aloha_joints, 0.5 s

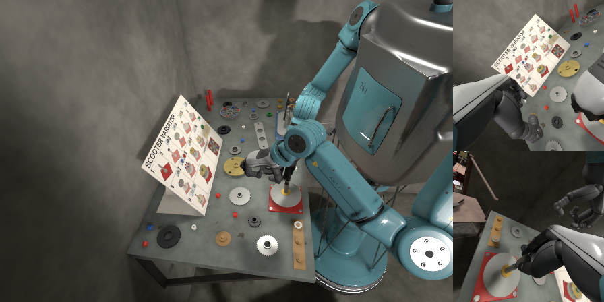R joints 27 9 -55 115 15 -82 19, 358 53 142, 2 3 -100, 71 71 4, 13, tips 14 32 124, 20 60 126, 3 61 125. L joints 42 31 -40 117 39 -86 24, 460 118 223, 0 0 -100, -87 50 0, 26, tips 16 -18 107, 16 -75 107, 6 -44 74. Torso joints 429. Base. Camera 538 545 757, 2 -73 -69, -99 9 -12
[0.729, 0.545, -0.706, 2.045, 0.688, -1.504, 0.412, 0.27, 0.016, -0.018, 0.107, 0.016, -0.075, 0.107, 0.006, -0.044, 0.074, 0.470, 0.160, -0.964, 2.010, 0.267, -1.436, 0.331, 0.14, 0.014, 0.032, 0.124, 0.020, 0.060, 0.126, 0.003, 0.061, 0.125, 0.429, 0.000, 0.000, 0.000]

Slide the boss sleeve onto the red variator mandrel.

[0.729, 0.545, -0.706, 2.045, 0.688, -1.504, 0.412, 0.27, 0.016, -0.018, 0.107, 0.016, -0.075, 0.107, 0.006, -0.044, 0.074, 0.442, 0.176, -0.953, 1.971, 0.291, -1.370, 0.320, 0.00, 0.017, 0.052, 0.117, 0.020, 0.045, 0.120, 0.004, 0.056, 0.123, 0.429, 0.000, 0.000, 0.000]
